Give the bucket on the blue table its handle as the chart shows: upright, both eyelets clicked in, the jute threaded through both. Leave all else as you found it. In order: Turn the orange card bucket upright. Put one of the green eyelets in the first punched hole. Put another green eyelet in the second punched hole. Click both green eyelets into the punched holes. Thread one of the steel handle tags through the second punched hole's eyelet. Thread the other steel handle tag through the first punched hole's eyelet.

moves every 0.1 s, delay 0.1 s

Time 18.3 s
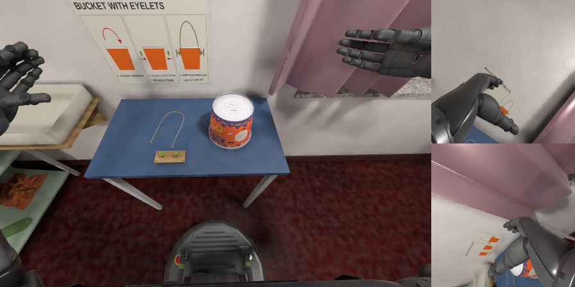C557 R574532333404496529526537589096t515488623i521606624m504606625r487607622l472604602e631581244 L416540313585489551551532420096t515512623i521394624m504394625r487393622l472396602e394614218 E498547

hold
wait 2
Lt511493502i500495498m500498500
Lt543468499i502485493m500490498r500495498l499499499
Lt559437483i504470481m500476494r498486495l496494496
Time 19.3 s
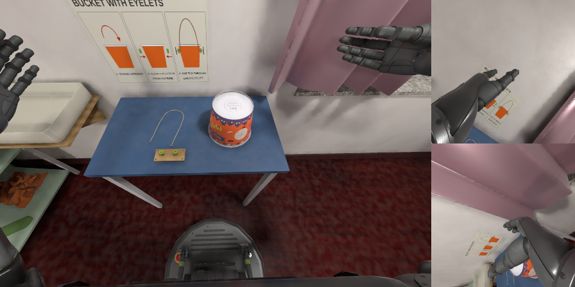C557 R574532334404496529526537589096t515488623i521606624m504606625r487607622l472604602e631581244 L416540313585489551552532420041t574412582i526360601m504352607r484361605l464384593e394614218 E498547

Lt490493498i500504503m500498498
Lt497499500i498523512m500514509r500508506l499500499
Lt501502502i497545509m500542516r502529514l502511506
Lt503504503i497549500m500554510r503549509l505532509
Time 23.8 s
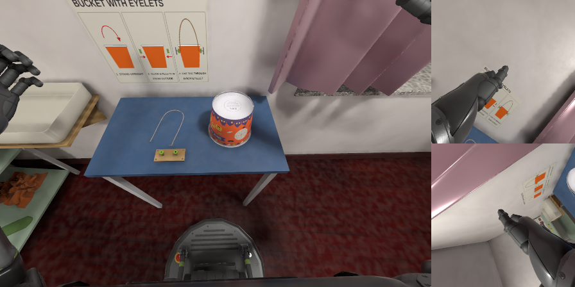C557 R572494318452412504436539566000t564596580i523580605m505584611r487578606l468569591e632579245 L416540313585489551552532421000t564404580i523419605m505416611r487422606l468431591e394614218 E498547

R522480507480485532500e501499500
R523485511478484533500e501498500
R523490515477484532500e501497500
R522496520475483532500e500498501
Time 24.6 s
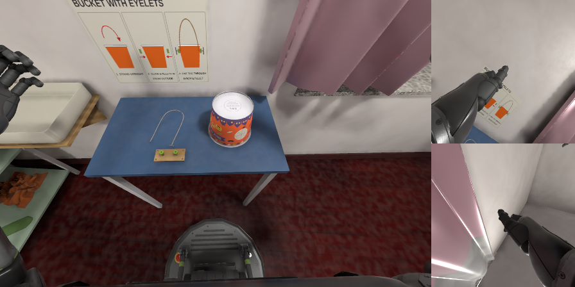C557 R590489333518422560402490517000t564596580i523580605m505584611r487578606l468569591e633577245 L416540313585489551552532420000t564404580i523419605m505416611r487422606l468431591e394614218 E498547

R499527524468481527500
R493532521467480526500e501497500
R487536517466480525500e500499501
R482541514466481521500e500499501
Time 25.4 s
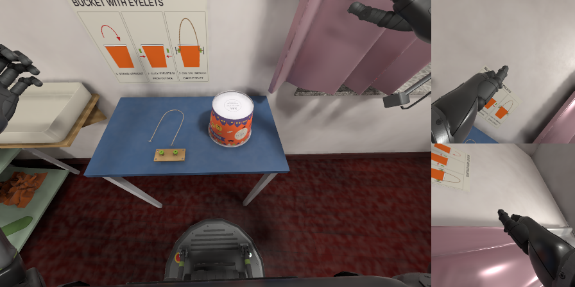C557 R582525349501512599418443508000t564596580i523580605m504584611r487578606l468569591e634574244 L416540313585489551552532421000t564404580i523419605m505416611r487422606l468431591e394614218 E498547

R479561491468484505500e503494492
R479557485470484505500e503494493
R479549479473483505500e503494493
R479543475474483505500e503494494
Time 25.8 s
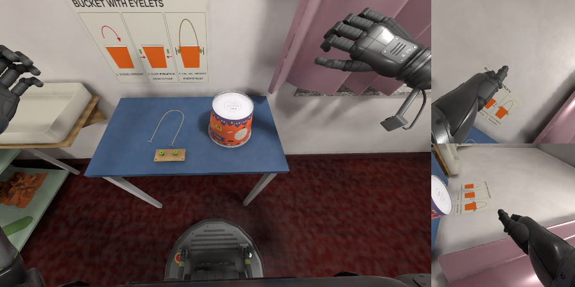C557 R573551344479551583419443515000t564596580i523580605m504584611r487578606l468569591e635573241 L416541313585489551552532420000t564404580i523419605m505416611r487422606l468431591e394614218 E498547

R480536472476483506500e503494494
R482528470478483507500e502495496
R483522469480483508500e502495496
R485516470482484509500e502495496
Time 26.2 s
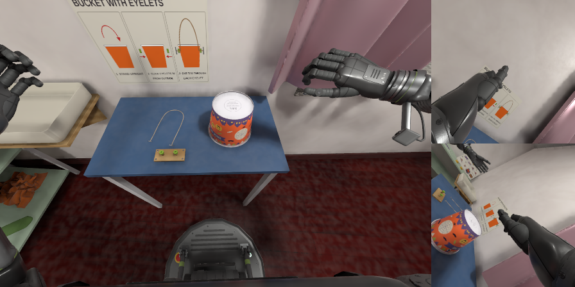C557 R564565332457571556421441514000t564596580i523580605m504584611r487578606l468569591e636571239 L416540313585489551552532420000t564404580i523419605m505416611r487422606l468431591e394614218 E498547

R487512471484486509500e502495496
R490507472486487509500e502495495
R492503475488488509500e501496497
R493500477489488509500e501496498
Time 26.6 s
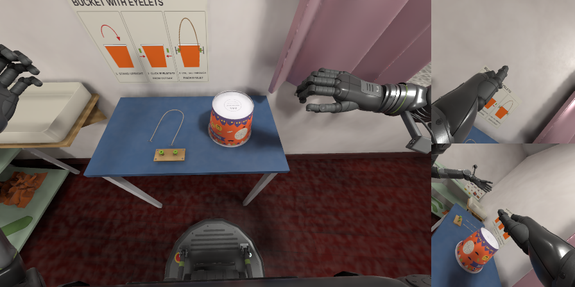C557 R559570320440573531426434512000t564596580i523580605m504584611r487578606l468569591e637569237 L416540313585489551552532421000t564404580i523419605m505416611r487422606l468431591e394614218 E498547

R495499481490490508500e501497499
R496497483492492507500e501497498
R497497486494493506500e501498498
R498496488495494506500e500498500
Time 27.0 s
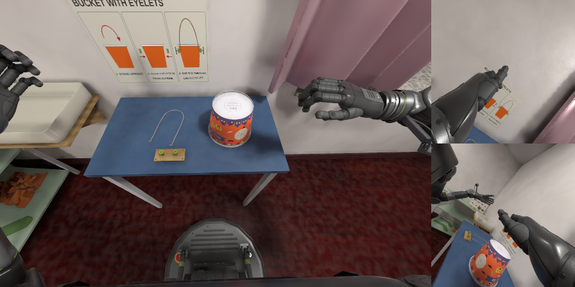C557 R556569312429569514432428512000t564596580i523580605m504584611r487578606l468569591e637567236 L416540313585489551552532420000t564404580i523419605m505416611r487422606l468431591e394614218 E498547

R499497491496495505500e500499500
R499497494497497504500e500499500
R499499496498498502500
hold
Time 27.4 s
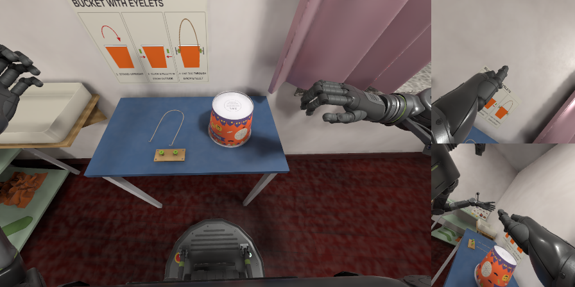C557 R556568308424565507436424511000t564596580i523580605m504584611r487578606l468569591e637567236 L416540313585489551552532421000t564404580i523419605m505416611r487422606l468431591e394614218 E498547

R500499499
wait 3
R500499503i499487493m500486492r501487492l502489493 L504502503502501502500i499513492m500514492r501514492l502511493
R501497508e496511509 L510506507503503504500
R503495515i499488492m500486492r501487492l501490493e493520516 L518511513506505507500i500512492m500514492r501513492l501510493
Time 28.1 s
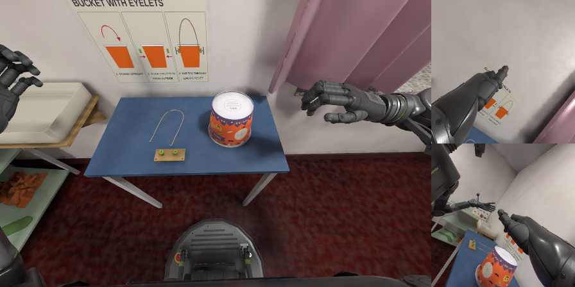C557 R556568308424565506436424511000t564596580i523577603m504581609r487575604l469566589e637567236 L417541313586489551551533421000t564404580i523423604m505420609r487425604l469434589e395614219 E498547

R504493520i500496497m500494496r500495496e490525522 L524514517508507510500m500506496r500504496
R504494524i500498498e487525526 L529518521510508512500r500502498
R504495526t498501500i500497498m500497498r500498498l500498498e485524528 L531519522511509513500t498499500i500503498m500503498r500502498l500502498
R503497526t496502499i500497497m500497497r500497497e484521529 L533520522512509514500t497498500i500503497m500503497r500503497
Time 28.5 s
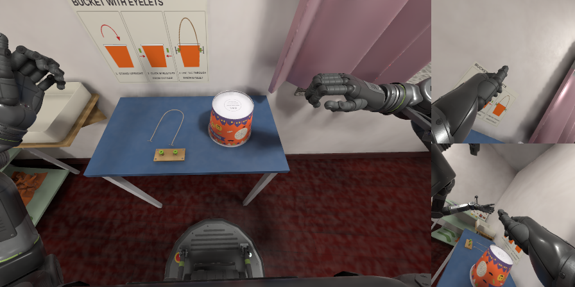C557 R557566315424565506436424511000t564596580i522566596m505567601r488563596l470556583e634575243 L426546319591495542539546421000t564404580i523434596m505433601r487437596l470444583e398617226 E498547

R503500525t495502499i500497497m500496497r500497497l501498498e485516526 L533520521511509514500t496498499i499503497m500504497r500503497l501502498
R503502524500500500500t495502499i500497497m500497497r500497497l501498498e487509523 L532519520511508514500i500503497m500503497r500503497l501502498
R503504523t496502499m500497497r500498498 L531520520511508514500t499500500m500503497r500502498
R502507522t496502499 L532522519512508514500t497499500
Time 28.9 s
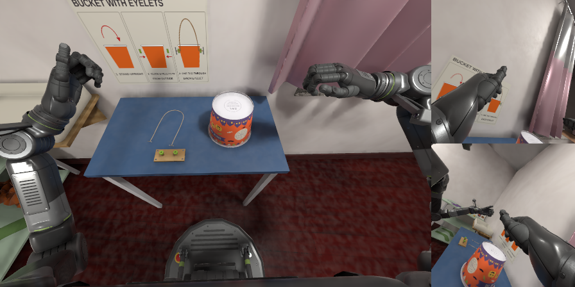C557 R559566325424565505436424512000t559598579i522562592m505563598r488559592l471554580e627582254 L439555327595507531519564425000t560402579i522438592m505437597r488441592l471446580e406620238 E498547

R502509522t506497501r500499499l500499498 L532522519511509513500t504502501m500500499r500501499l500501498
R501512522 L531522518511509513500
R500514521 L530523518511509514500
R499515519 L529524516512508514500t502501500
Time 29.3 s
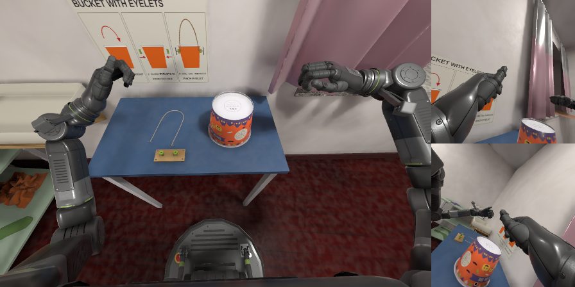C557 R560570334424565505436424512000t561597579i522561591m505561595r488558591l471552578e623585262 L452565335596521521498576435000t562403580i523439591m505438595r488443591l471448578e412620249 E498547

R499517518 L528524515512508514500
R498520517t501500500 L528525514511509514500
R497522515 L526526513511509514500
R495524513 L525527512511509513500
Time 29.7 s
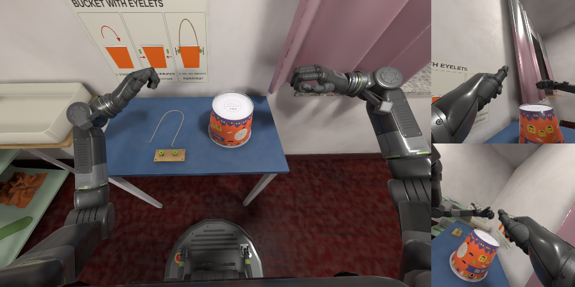C557 R559577342424565505436424512000t564595580i522561591m505561595r488558591l471552578e618587267 L463575341592536514476583449000t564404580i523439591m505438595r488443590l471448578e416618258 E498547

R494525511e491506508 L524527510511508513500
R493527509 L522528508511508514500
R492528508 L521530506511509514500
R491529506 L518529505511508513500
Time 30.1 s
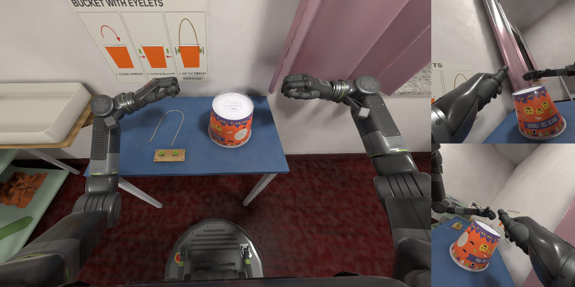C557 R557588347424565505436424511000t565596580i522561591m505561595r488558591l471552578e613590270 L473587346586551510455583466000t564404580i523439591m505438595r488443590l471448578e420615265 E498547

R490528504 L516527503510508512500
R492521502 L512520502508506509500
R494514501 L508514501505504507500
R498506500 L503507500503502503500
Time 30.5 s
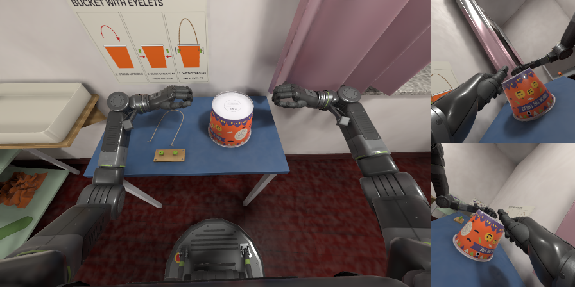C557 R554599349424565505436424511000t565596580i522561591m505561595r488558591l471552578e609594271 L479598347578563509439578483000t564404580i523439591m505438595r488443590l471448578e422612270 E498547

R499502499
hold
hold
hold
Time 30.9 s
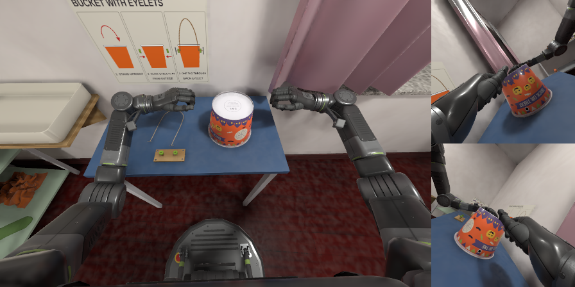C557 R553601349424565505436424512000t565596580i522561591m505561595r488558591l471552578e609595271 L480601348576564509437576486000t564404580i523439591m505438595r488443590l471448578e422612271 E498547

hold
R499498499
R499497498 L499498498
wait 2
R499498499
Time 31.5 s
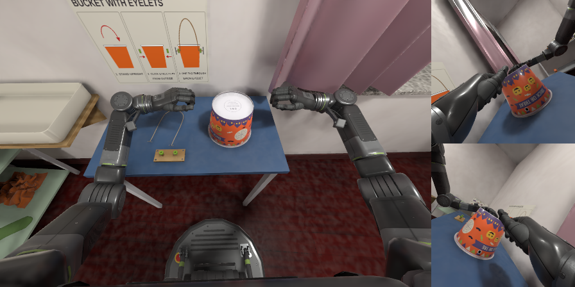C557 R553600349424565505436424512000t565596580i522561591m505561595r488558591l471552578e609595271 L480600347576564509437576486000t564404580i523439591m505438595r488443590l471448578e422612270 E498547

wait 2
L500498499e492497501
Le479491501
Le470486501
Le468482501
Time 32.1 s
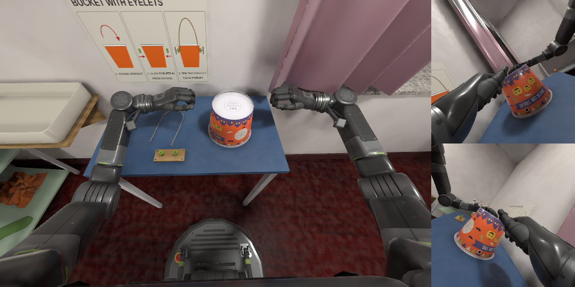C557 R553600349424565505436424512000t565596580i522561591m505561595r488558591l471552578e609595271 L480600347576565509437576486000t564404580i523439591m505438595r488443590l471448578e419611270 E498547

Le470480502
L499499499500500500500e472479503
Le475478504
Le477477504
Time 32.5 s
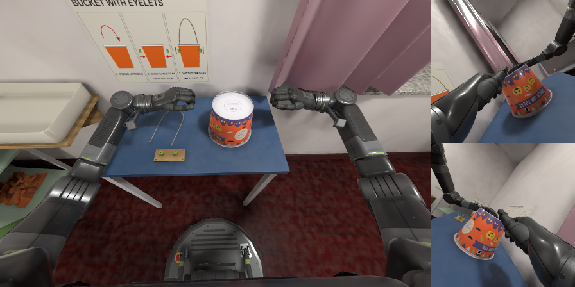C557 R553600349424565505436424512000t565596580i522561591m505561595r488558591l471552578e609595271 L480600347576565509437576486000t564404580i523439591m505438595r488443590l471448578e407603271 E498547

Le479476504
Le482476505
Le484476505
Le487479505
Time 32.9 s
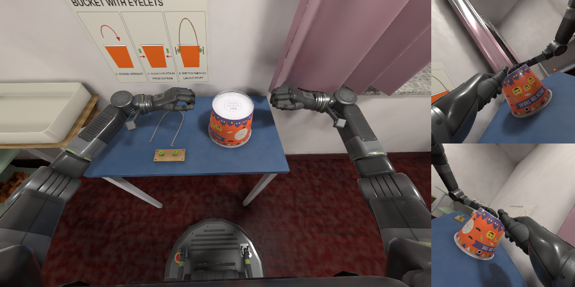C557 R553600349424565505436424512000t565596580i522561591m505561595r488558591l471552578e609595271 L480600347576565509437576486000t564404580i523439591m505438595r488443590l471448578e398594272 E498547

hold
hold
hold
hold
R498503499 L501503499
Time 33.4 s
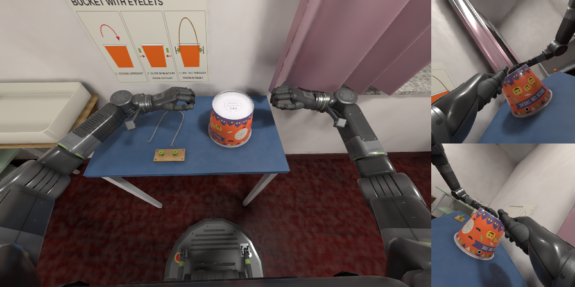C557 R553600349424565505436424512000t565596580i522561591m505561595r488558591l471552578e609595271 L480600347576565509437576486000t564404580i523439591m505438595r488443590l471448578e395588273 E498547

R495508500 L504508500
R490517500 L507517501e512513500
R487522501 L510522501e515516500
R485525500 L512526501
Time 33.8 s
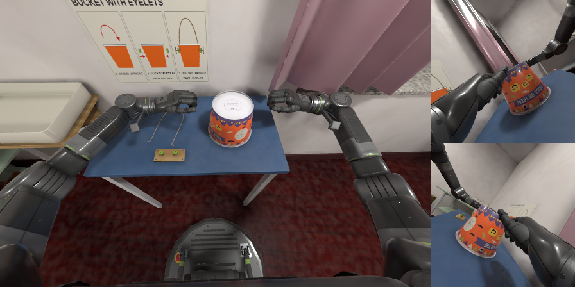C557 R551605349424565505436424512000t565596580i522561591m505561595r488558591l471552578e608596271 L482605348576565509437576486000t564404580i523439591m505438595r488443590l471448578e397591274 E498547

R484525500 L513525501
R483522500e490507502 L514522500
R483517500e491506503 L514517500
R485511500e493505502 L514511500
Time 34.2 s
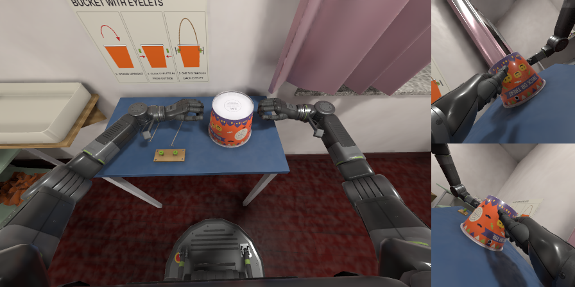C557 R545614350424565505436424512000t565596580i522561591m505561595r488558591l471552578e603600272 L487614348576565509437576486000t564404580i523439591m505438595r488443590l471448578e403596274 E498547

R485509499e493505502 L514508499
R487504499 L512504499
R489501498 L511502499
R491500498 L509500499
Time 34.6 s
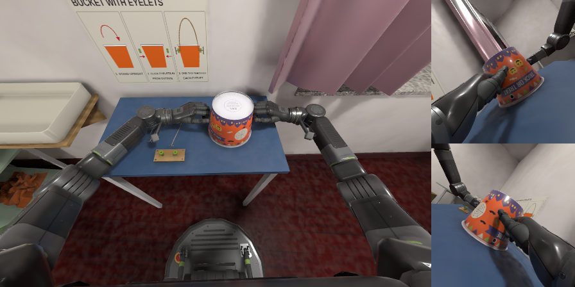C557 R539618350424565505436424512000t565596580i522561591m505561595r488558591l471552578e601602272 L493618348576565509437576486000t564404580i523439591m505438595r488443590l471448578e407598275 E498547

R492499499 L507499500
R492499499 L507499499
R492500499 L507500499
hold
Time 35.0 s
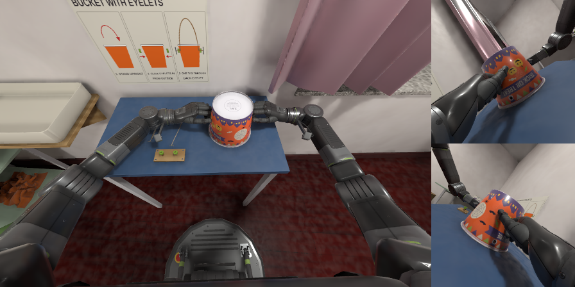C557 R538617350424564506437423512000t565596580i522559590m505561595r488558591l471552578e600602272 L494618349576564509438577485000t564404580i523440590m505438595r488443590l471448578e408599276 E498547

hold
L504499498i499499501
Ri500502501
hold
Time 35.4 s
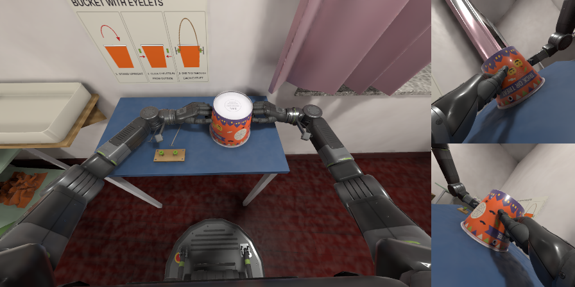C557 R537618350423564505437423512000t565596580i522559590m505561595r488558591l471552578e600603272 L495618349577564509438577486000t564404580i522440590m505438595r488443590l471448578e409600276 E498547

R497498498499500499500i501502501 L502498499499500502500i500498501
R497495497497500499500 L502495498497500501500
R497490496493500499500 L502490496493500501500
R498485495489500499500 L502485494489500501500
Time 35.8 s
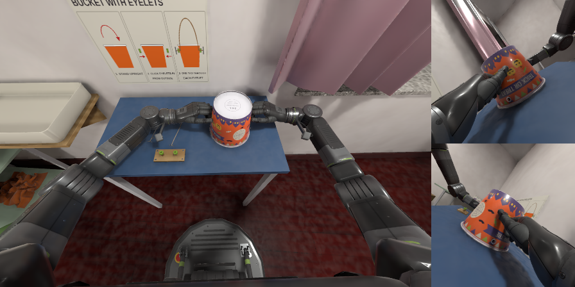C557 R537617349423564504437424514000t565596580i523560591m505561595r488558591l471552578e600603272 L495617348576564507437576483000t564404580i522440590m505438595r488443590l471448578e408599276 E498547

R498482493485499499500 L502482493485500501500
R498480491481499499500i500501501 L501480492482500500500e490483506
R498481491479500499500 L501481491479500500500
R499483491479500499500 L501482490479500500500e493488504
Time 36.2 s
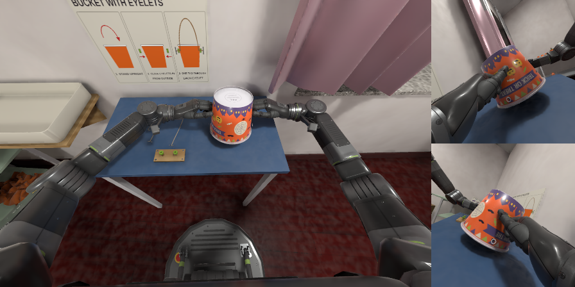C557 R536611346424564489436429529000t565596580i523560591m505561595r488558591l471552578e602600272 L495611346576564494438571468000t564404580i522440591m505438595r488443590l471448578e405595277 E498547

R499487491479500499500 L501487490479500500500e497495502
R499489491479500499500 L501489491479500500500e498495503
R499492491479500499500 L501492492479501500500i501499501e497493504
R499493491479499499500i499501500 L501493491479501500500
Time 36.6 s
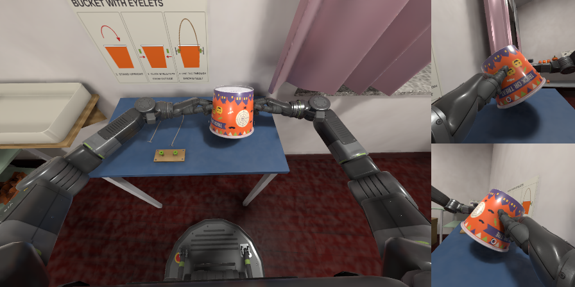C557 R537606343424559472436440548000t565596580i523561591m505561595r488558591l471552578e606597272 L496606342577559476438559449000t564404580i522440591m505438595r488443590l471448578e403592278 E498547

R499493491478499499500 L500493491478501500500
R499493491478500499500 L500492490478500500500e499496501
R499493491478500499500 L500493490478500500500e500499500
R499493491479500499500i500500501 L501493491479500500500
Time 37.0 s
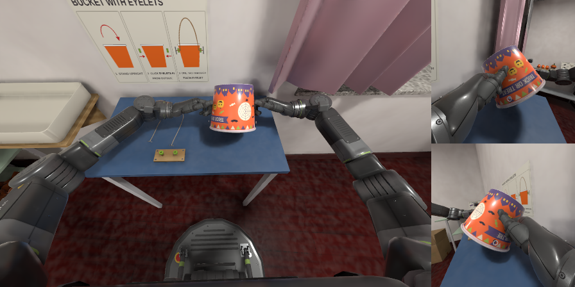C557 R537604339425549456435458563000t565596580i522561591m505561595r488558591l471552578e608595272 L496604338577549459438542434000t564404580i523439591m505438595r488443590l471448578e401589278 E498547

R499493492479499499500e505493502 L500494492479500500500
R499493493479499499500e505492502 L500492493479501500500
R499492495479500499500 L500492494479501500500e502500502
R499491496480500499500 L501491496480500499500i500500501
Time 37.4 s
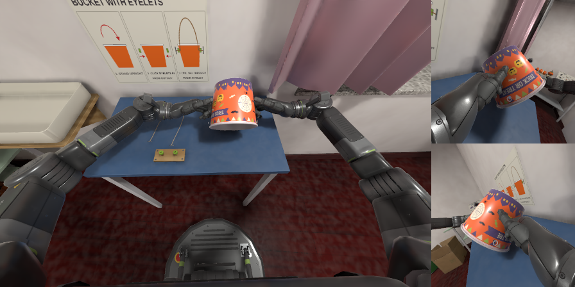C557 R537601336425535443435478572000t565596580i522560591m505561595r488558591l471552578e610592272 L496601335577535447438522425000t564404580i523439591m505438595r488443590l471448578e400588278 E498547

R499492496479500499500 L501492496479500499500
R499492496479499500500 L500491496479501500500e503500502
R499492496479500500500 L500491497479501500500e503502501
R499491497479500500500 L500492496479500500500
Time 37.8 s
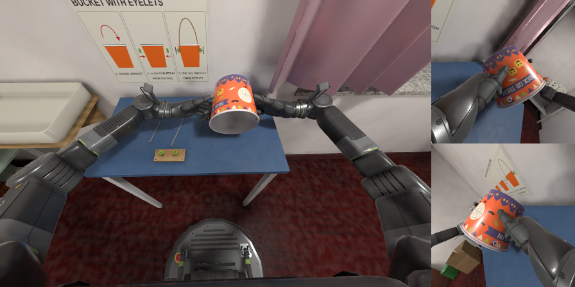C557 R537597334426518436435499576000t565596580i522560591m505561595r488558591l471552578e611590273 L496597334577518439438500421000t564404580i523440591m505438595r488443590l471448578e401588279 E498547

R499491496479500499500 L500492496479500500500i499499500
R499491496480499499500 L500491496480500500500e501500500
R500493496484499499500i501501500 L500493497484501499500e504504499
L500496497491501499500e504504499
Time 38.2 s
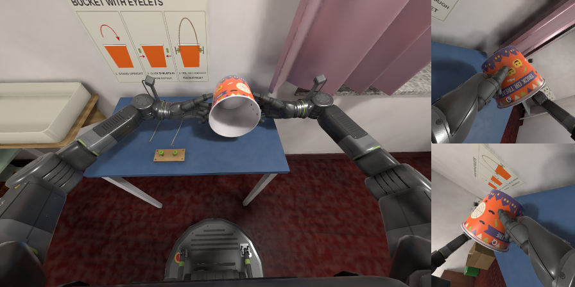C557 R536593333426500433435521573000t565596580i522560591m505561595r488558591l471552578e612589273 L496594332578500437439479424000t564404580i522440591m505438595r488443590l471448578e400588279 E498547

R499498499497500500500i501500500 Le502502501
R499499499
L500499499
hold
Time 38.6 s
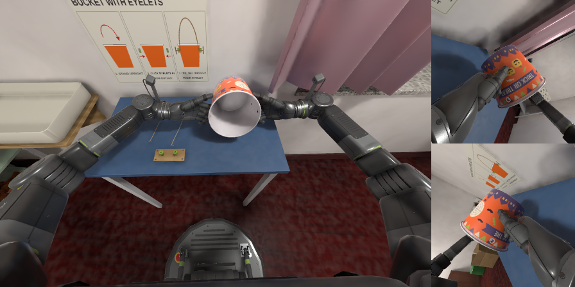C557 R537593333426497433435525572000t565596580i523561591m505561595r488558591l471552578e612588273 L496593332577496437438475426000t564404580i522439591m505438595r488443590l471448578e401589278 E498547

R499498498499500500500 L500498499499500500500
R499496497492500500500 L500496498492500500500i501500500
R499493496484499500500 L500493496484500500500
R499492496480499500500i499500499 L500492495480500500500e500503498
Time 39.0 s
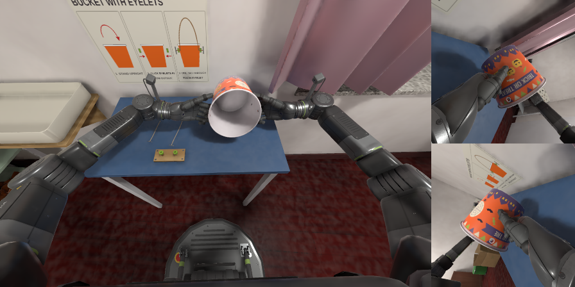C557 R537592333425492434435530570000t565596580i523560591m505561595r488558591l471552578e613588273 L496592332577492437438470427000t565404580i522440591m505438595r488443590l471448578e401589278 E498547

R499491496479499499500e500501499 L500492496479500500500e501504498
R499492496479499499500 L500493497479501499500
R499493498479499500500 L500493498479501499500e502503499
R499495500479500500500e496505500 L500494500479500499500e504505499
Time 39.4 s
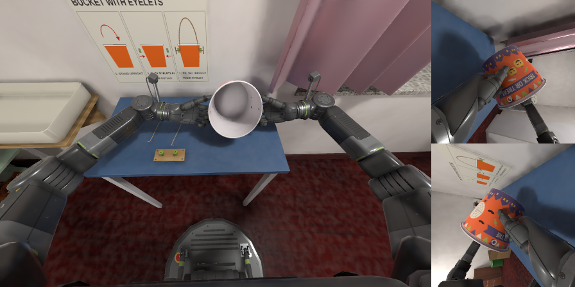C557 R537588332426474438435549558000t565596580i522560590m505561595r488558591l471552578e613588272 L496589331577474442438451439000t564404580i523440591m505438595r488443590l471448578e400590277 E498547

R499495502479500499500e495506501 L500495502479500500500e505505500
R499496502479500499500i500500501e494507501 L500496503479501500500e506507500
R499495503480499500500e494506502 L500496503480501499500e506506500
R499496503479500500500e495505501 L500496502480500499500e505506499
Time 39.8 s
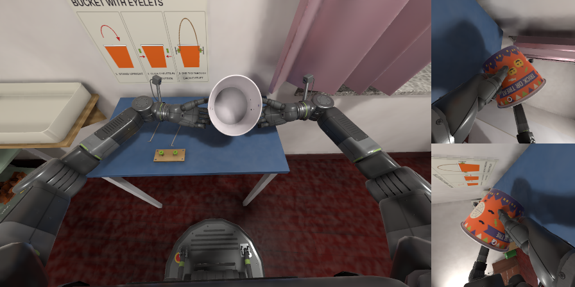C557 R537587333425458448436564542000t565596580i522560591m505561595r488558591l471552578e612590272 L496587333577459452438436455000t564404580i523440591m505438595r488443590l471448578e401592277 E498547

R499495503479500500500t499500501e495506500 L500495502479500499500e505507498
R499496502479500500500e496506500 L500495502479500499500e504506499
R499497502480499500500e496506501 L500497503479500499500i499500500e505507499
R498499503480499500500e494507500 L500499504480500499500
